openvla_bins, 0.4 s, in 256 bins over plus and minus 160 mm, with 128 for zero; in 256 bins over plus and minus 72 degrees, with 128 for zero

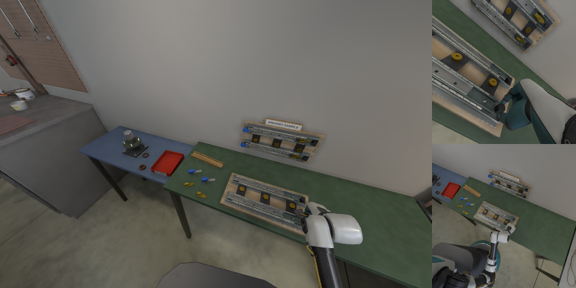R 384 325 615, 0 77 64, 38 -59 71, 5, tips 16 32 124, 16 60 126, 7 45 63, -10 43 56, -22 42 50. Base. Camera 698, 0 -77 -64

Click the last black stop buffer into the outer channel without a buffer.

128 133 132 128 128 128 0 128 128 128 128 128 128 128 128 128 128 128 128 128 128 128 128 128 128
